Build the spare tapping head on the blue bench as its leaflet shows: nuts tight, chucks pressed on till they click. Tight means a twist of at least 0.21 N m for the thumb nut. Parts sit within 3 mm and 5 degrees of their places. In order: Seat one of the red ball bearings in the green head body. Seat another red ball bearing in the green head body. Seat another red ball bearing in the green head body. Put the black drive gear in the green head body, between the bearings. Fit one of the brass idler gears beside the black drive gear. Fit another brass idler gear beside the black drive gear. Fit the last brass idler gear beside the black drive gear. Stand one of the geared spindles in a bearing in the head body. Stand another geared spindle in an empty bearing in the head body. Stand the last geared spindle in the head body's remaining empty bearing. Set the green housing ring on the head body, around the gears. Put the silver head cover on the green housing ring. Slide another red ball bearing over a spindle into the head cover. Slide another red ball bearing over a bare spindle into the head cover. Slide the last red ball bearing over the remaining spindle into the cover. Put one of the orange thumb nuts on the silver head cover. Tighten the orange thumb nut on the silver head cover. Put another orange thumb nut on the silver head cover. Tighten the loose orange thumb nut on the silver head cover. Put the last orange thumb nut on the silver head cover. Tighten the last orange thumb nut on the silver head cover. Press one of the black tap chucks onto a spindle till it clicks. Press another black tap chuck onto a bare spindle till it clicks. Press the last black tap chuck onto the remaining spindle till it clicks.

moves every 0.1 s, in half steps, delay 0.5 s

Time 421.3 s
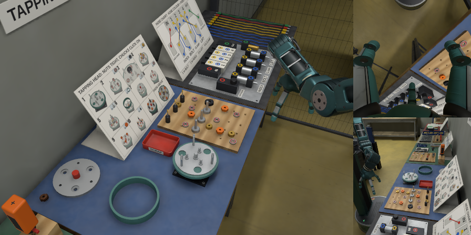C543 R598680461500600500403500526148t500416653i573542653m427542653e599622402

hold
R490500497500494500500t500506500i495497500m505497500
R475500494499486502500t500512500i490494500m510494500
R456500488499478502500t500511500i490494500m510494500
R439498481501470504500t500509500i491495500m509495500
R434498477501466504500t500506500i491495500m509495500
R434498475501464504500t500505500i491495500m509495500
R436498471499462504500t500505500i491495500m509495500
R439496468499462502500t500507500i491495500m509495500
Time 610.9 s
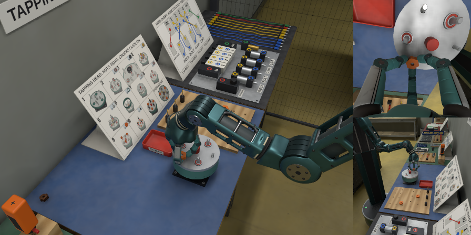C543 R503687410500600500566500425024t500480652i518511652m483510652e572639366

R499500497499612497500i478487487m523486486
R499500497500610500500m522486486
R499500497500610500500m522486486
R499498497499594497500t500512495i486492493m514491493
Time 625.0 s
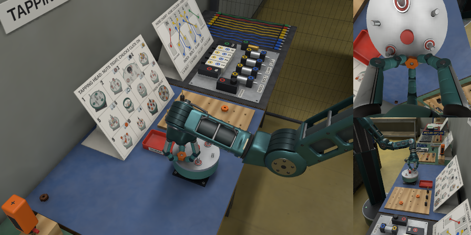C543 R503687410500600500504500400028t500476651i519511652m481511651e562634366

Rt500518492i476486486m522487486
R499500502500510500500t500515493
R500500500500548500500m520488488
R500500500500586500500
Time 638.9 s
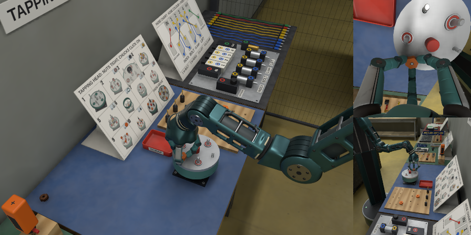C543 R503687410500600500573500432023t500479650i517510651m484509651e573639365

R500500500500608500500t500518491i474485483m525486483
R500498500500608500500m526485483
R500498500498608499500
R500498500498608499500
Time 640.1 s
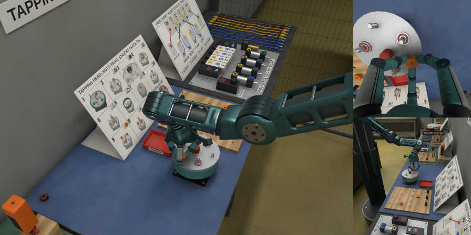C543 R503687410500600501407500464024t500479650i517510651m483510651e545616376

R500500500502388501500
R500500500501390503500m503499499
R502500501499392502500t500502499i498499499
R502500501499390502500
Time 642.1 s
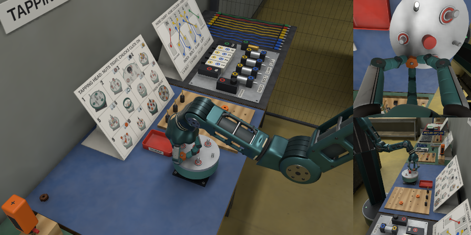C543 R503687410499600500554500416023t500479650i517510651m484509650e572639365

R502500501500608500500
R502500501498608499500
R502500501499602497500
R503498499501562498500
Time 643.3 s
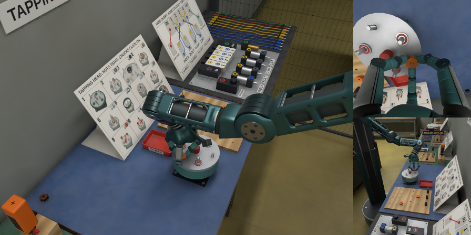C543 R503687410500600500406500465023t500479650i517510651m484509650e545616376

R503500499500388500500
R500500500502388501500m502499499
R500500500502388501500
R500500500501388503500m503498499
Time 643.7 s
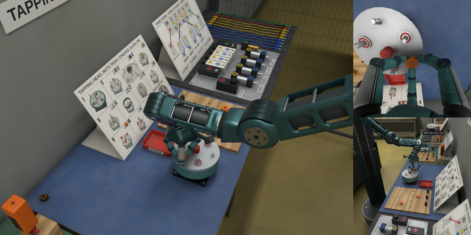C543 R503687410500600500417500445027t500477651i519511651m482510651e546619374

R500500500501388503500t500502499
R502500501501390503500
R501500503501400503500t500501500i497498499
R499500502501438503500t500510497i486492494m513493494
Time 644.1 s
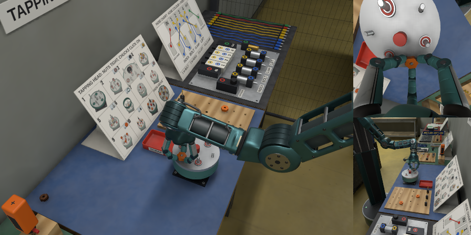C543 R503687410501600499482499402028t500477651i518511651m481511651e558631367

Rt500518492i476486485m523487486
Rt500517492i476486485m524486485
R499500502500502500500t500515493i478487486m521488487
R499498502500504500500t500511495i482490490m517490490
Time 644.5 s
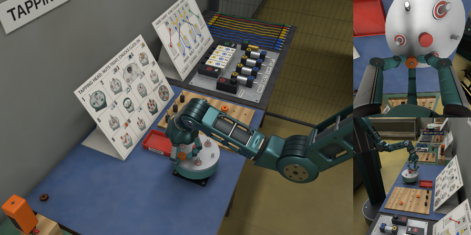C543 R503687410501600500559499420027t500476651i519511651m482510651e570638365

R499498502500504500500
hold
Rt500513494i480489488m519490489
Rt500515493i478487486m521488487
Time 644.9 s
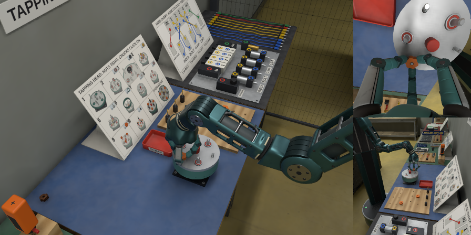C543 R503687410500600500573500432023t500479650i517510651m484509650e573639365

Rt500517491i475486484m524487484
R499500502500508500500t500519490i474485482m525486483
R500500500500544500500m525486483
R500500500500584500500t500518491
R500500500500604500500
R500498500500608500500
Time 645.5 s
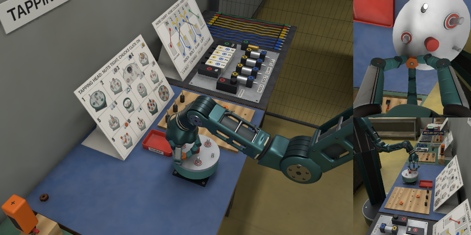C543 R503687410500600500572500430023t500479650i517510651m484509650e572639365

R500498500500610500500
R500500500501610498500
R500498500501608498500
R502498501500608500500
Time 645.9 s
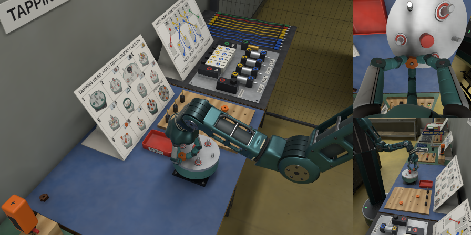C543 R503687410500600500546500411023t500479650i517510650m484509650e570638365

R502498501500608500500t500516492i477487486m523488486
R502498501498600499500t500517491i476486484m524487484
R502498501498562499500t500518491i474486483m525486483
R503498499500524500500t500516492i477487486m523488486
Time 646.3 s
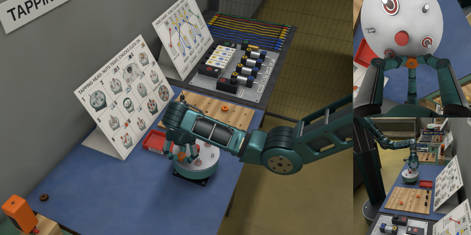C543 R503687410500600500468500405023t500479650i517510650m484509650e558631367

R503498499500504500500t500517491i476486484m524487484
Rt500518491i474486483m526486483
R503498499m526486483
Rt500514493i480489488m520489488
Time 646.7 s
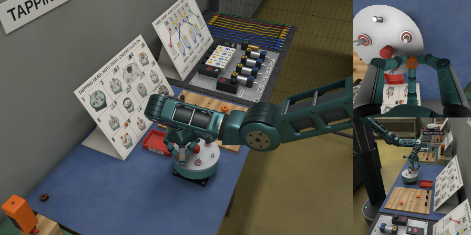C543 R502687410500600500410500456023t500479650i517510650m484509650e546618375

Rt500505498i493496497m507496497
R503498499500490500500t500499500i501500500m499500500
R503500499500452500500
R501500498500412500500
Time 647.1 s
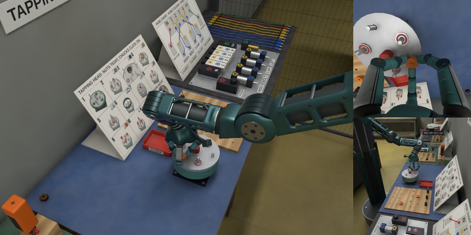C543 R503687410500600500406500465023t500479650i517510650m484509650e545616376

R501500498500394500500
R500500500500390500500
R500500500502390501500m502499499
R502500501501390503500
R502500501501392503500t500502499i498499499m503499499
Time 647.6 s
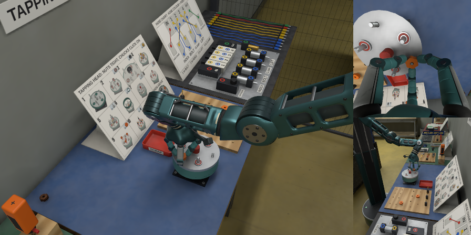C543 R503687410500600500412500452027t500477651i519511651m482510651e546619374

R502500501500392500500
R502500501500390500500
R500500500499398502500t500500501i498499500
R499500502501438503500t500509497i487493494m514492493
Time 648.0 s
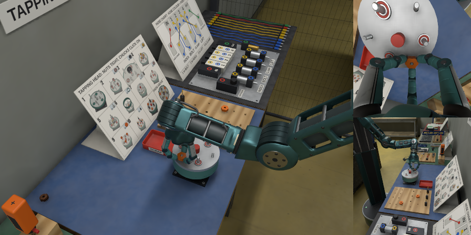C543 R503687410501600500473500404028t500477651i519511651m482511651e558631367

R499500502t500518492i477487486m523486486
Rt500520490i474485483m527485482
R500500500499502502500t500516492i477487486m523487486
R500498500499504502500t500511495i483490491m517490491
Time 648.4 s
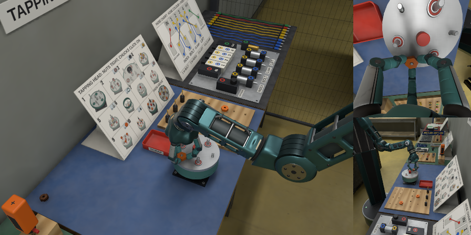C543 R503687410501600500552499414027t500477650i518511651m482510651e570638365

hold
Rm517490490
hold
hold
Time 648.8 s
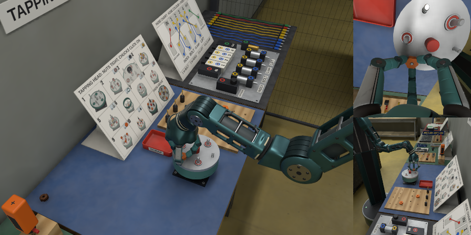C543 R503687410500600501573500432023t500479650i517510650m484509650e572639365

R500500500498546499500
R500500500498590499500
R500500500501608498500
R500500500501610498500
R500500500500608500500t500513494i482489490m519489489
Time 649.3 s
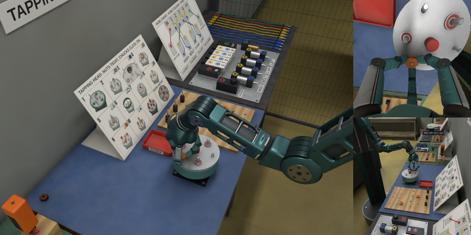C543 R503687410500600500572501430024t500479650i517510651m483510651e573639365

R500500500500608500500t500516492i479488487m521488486
R500500500501610498500t500518491i476486485m524486484
R501500503501604498500t500521489i477486484m525486483
R501498503500580500500i477487485
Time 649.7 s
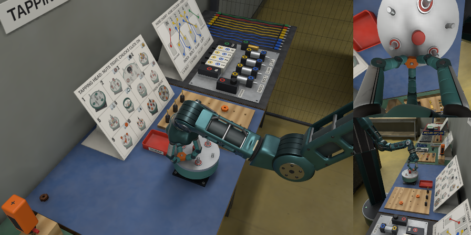C543 R503687410500600500518500402024t500479651i517510651m483510651e567637365

R501498503500554500500t500520490
R502498501500540500500
R502500501500496500500
R504500499
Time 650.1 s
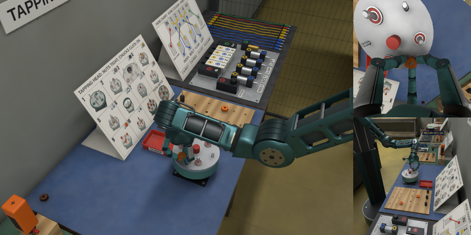C543 R503687410500600500442500419023t500478651i516509650m484509650e555628369

Rt500521489m522486485
hold
hold
R502498501
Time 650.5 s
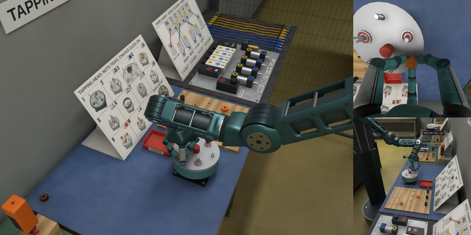C543 R502687410500600501417500444023t500477651i516509650m485509650e548621373

hold
hold
Ri477485485m522486485
Rt500520489i478486486m521486486
Rt500510495i489493494m511493494
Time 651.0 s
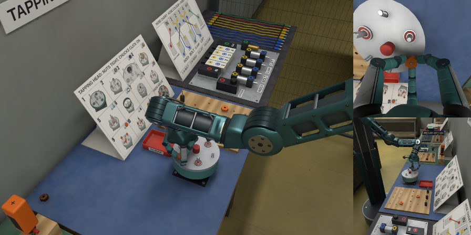C543 R502687410500600501422501438023t500477651i516510650m485509650e549622372

Rt500499500i499500500m500500501
Ri501500500m499500500
Rt500499500
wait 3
R502502501t500498500i502501499m499501499
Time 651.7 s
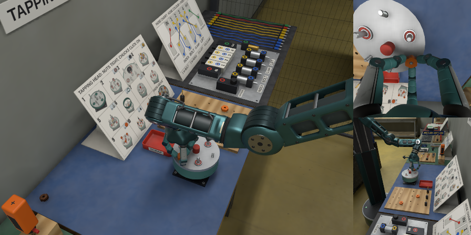C543 R502687410500600501422501438026t500476651i518510651m484509651e548622372

R504502499497496501500
R506500502497484501500m498501499
R506498502500470500500t500501500
R504500501500444500500
R503500499500426500500
R503500499500446500500i500500501m501499500
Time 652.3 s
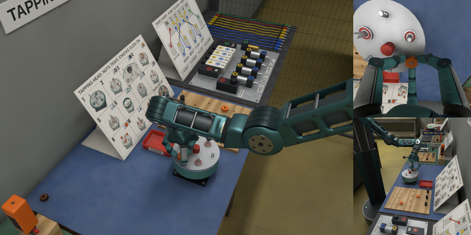C543 R502687410500600501422500438029t500475651i519511651m482510651e549622372

hold
R500500500m503498499
hold
Rt500500502i501500502m497502502
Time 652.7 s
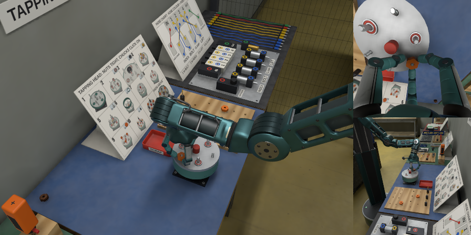C543 R503687410500600499439499421032t500474651i520512650m480512650e553626370

R498500499t500505502i496498502
R496500499t500510501i493496501
Rt500506498i492495497m509495498
Rt500513493i483490490m521488491
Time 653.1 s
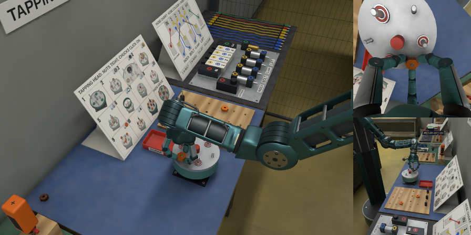C543 R503687410500600499459499409033t500475651i521512651m479512651e557630368

Rt500520488i474485482m529483484
Rt500521489m525485485
Rt500518491i477487486m522487488
R497496501502508501500t500520489i475485483m525486485
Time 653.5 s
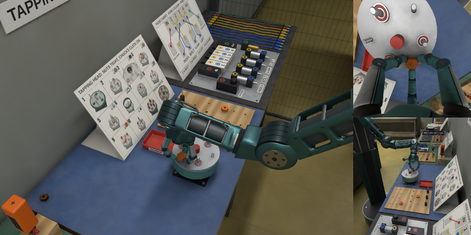C543 R503687410500600499459499409030t500479653i519511653m476514652e556630368

R497496501502516501500t500522488i473484481m528484483
R497498501500520500500i473484481m528484482
R497498501500520500500i473483480
R498496499500514500500i472483480
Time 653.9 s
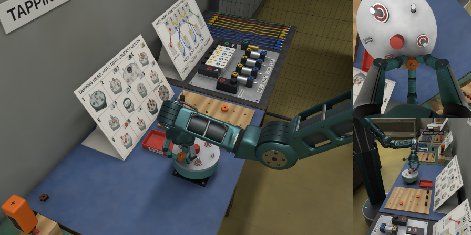C543 R503688410500600499459499409024t500480652i516509652m481511651e556630368

hold
Ri473483481m526485483
Ri473483481
Ri473483481
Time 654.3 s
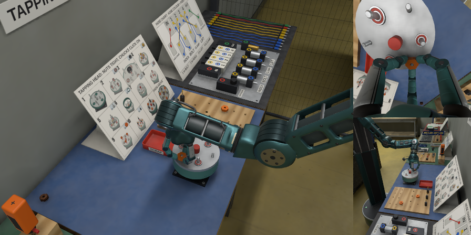C543 R503688410500600500451500413023t500480652i517510652m482510651e555628369

Ri473482481
Ri473482481
Ri473482481
R500498500500502500500i473482481
R500498500500514500500i473482481
R500498500500528500500i474482481
R500498500500534500500i474481481
R500498500500532500500i474481481
R500498500500520500500i474481481
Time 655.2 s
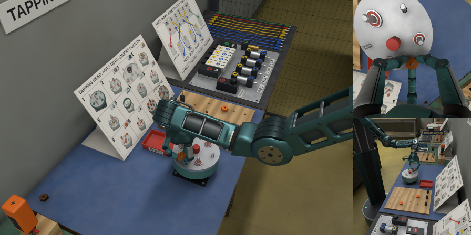C543 R503687410500600499446500416023t500480652i517510652m482510651e554627369

Ri474481480
Ri474481480
Ri474481480
Rt501521488i474480480
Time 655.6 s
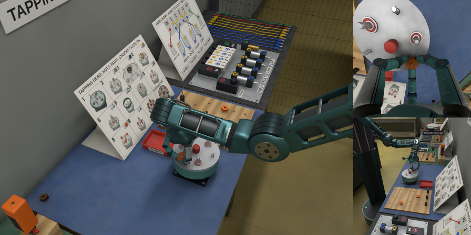C543 R503687410500600500433500425023t500480652i516510652m483510651e552625371

Rt501521488i474480480
Rt501521488i475480480m526484482
Rt501521488i475480480
Rt501516492i480485487m520488488
Rt500506498i493494497m507496497
Rt500499500i501500500m499500500
Rt500499500
Rt500499500i501501500m499501500
R500500500t500498500i501501500m498501500
Rt500497499i502501499m497502499
Ri502501499m498501500
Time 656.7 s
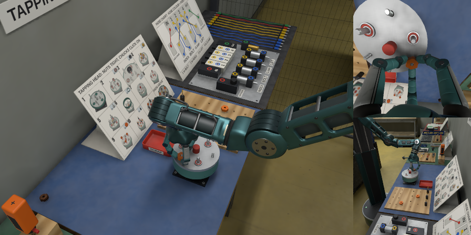C543 R503687410500600500428500431024t500480652i517510652m482510651e550624371

hold
Rt500499501i503502501
Rt500499501m499501501
Rt500498501
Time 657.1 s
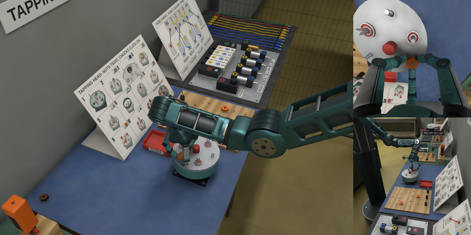C543 R503687410500600500427500431029t500477652i519511652m480511652e550624372

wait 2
R500484500500486500500
R501466496500472500500t500498500i502501500m498501500
R509454484500466500500
R518452468500464500500
R531464449500464500500
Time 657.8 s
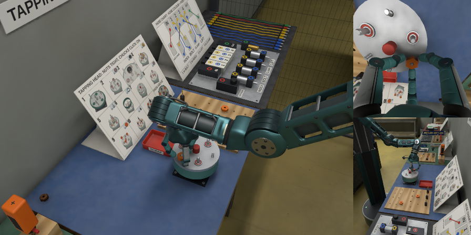C543 R503687410500600500427500431037t500473652i523513653m477513652e550623372

R539478435500466500500
R542488427500466500500
R542490427500464500500
R542492427498464499500
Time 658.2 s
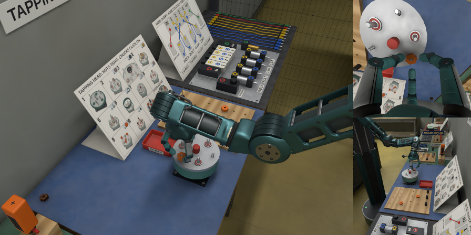C543 R503681409500600499440499420040t500472652i524514653m476514652e553627369

R541494431499466497500
R533496443501466498500
R523498459500468500500
R511500478498480499500
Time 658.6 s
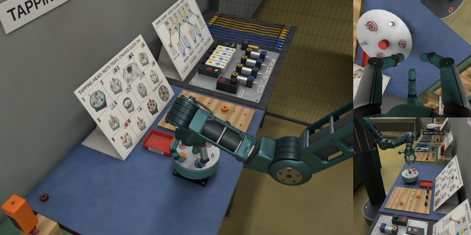C543 R511675396499600500462500407041t500471652i525514653m475514652e565637360

hold
hold
hold
R500500500 B500500499
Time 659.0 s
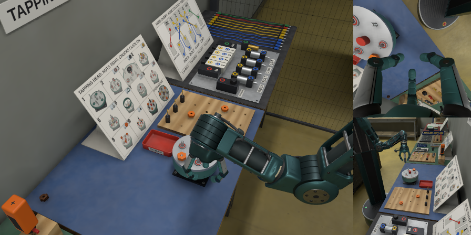C543 R519674382500600500488500401041t500471652i525514653m475514652e576643353

B497500492
B492500480
B486500465
R503498499 B481501451
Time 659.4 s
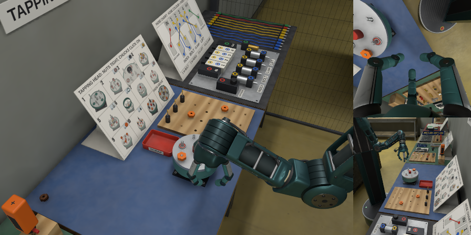C543 R521674379500600500497500400041t500471652i525514653m475514652e579644352

B477501439
R503498499 B473502432
B471502428
B471502427
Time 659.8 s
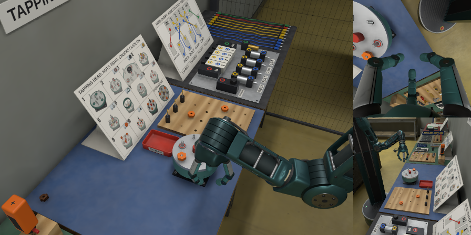C543 R522674380500600499494499400041t500471652i525514653m475514652e580644351

R500500500 B472502429
B474502434
B477501442
B481501453
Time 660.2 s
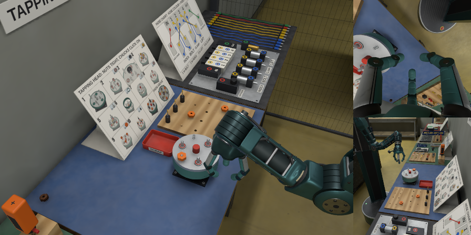C543 R535673385500600499477499403041t500471652i525514653m475514652e587644347

R497502501 B486501465
B492501479
B499500493
R499500502 B506500500
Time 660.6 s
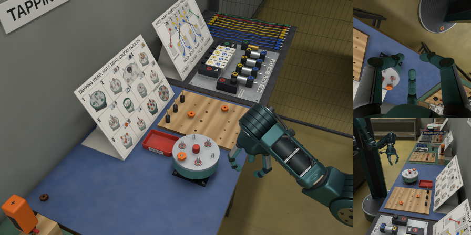C543 R552673388500600500457499410041t500471652i525514653m475514652e594644340

B514500502
B521500501
R501502504 B528500499
B536500499
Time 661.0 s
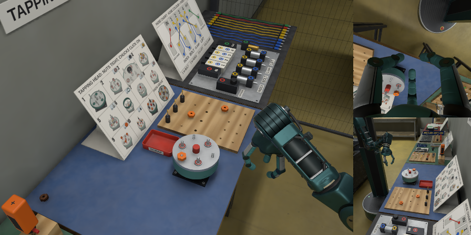C543 R561673388500600500447500415041t500471652i525514653m475514652e598644336

B543500499
B549500499
B554500499
B559500499
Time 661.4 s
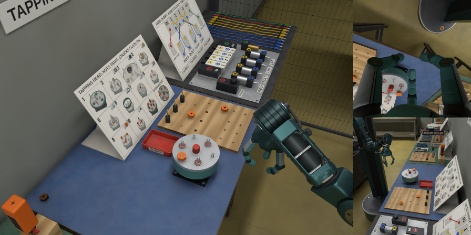C543 R561673393500600500447500415041t500471652i525514653m475514652e598644341

B563500499
B567500500
B569500500
B571500500
